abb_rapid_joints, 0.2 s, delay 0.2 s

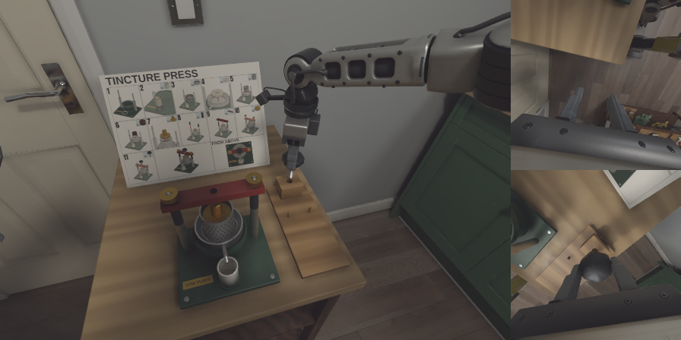R joints 99 34 -115 73 -77 73 -25, 541 -229 936, 0 0 -100, 87 -50 0, 51. L joints 101 69 -95 120 -84 92 -40, 370 284 1017, 0 0 -100, -100 0 0, 44. Torso joints 438. Base. Camera 120 -22 1317, 71 -19 -68, -26 -97 0
T_ROB_R: MoveAbsJ [98.7,34.1,-114.8,73.2,-76.7,73.4,-24.5], vmax, fine, tool0;
T_ROB_R: g_MoveTo 51.0;
T_ROB_L: MoveAbsJ [100.5,69.2,-95.2,119.9,-84.3,92.4,-39.5], vmax, fine, tool0;
T_ROB_L: g_MoveTo 43.9;
Set_torso [438.2];
Set_base [0.0,0.0,0.0];

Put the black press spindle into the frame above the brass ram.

T_ROB_R: MoveAbsJ [104.6,33.4,-111.1,69.5,-73.8,82.5,-33.7], vmax, fine, tool0;
T_ROB_R: g_MoveTo 42.6;
T_ROB_L: MoveAbsJ [100.5,69.3,-95.2,119.8,-84.3,92.4,-39.6], vmax, fine, tool0;
Set_base [0.1,0.0,0.0];
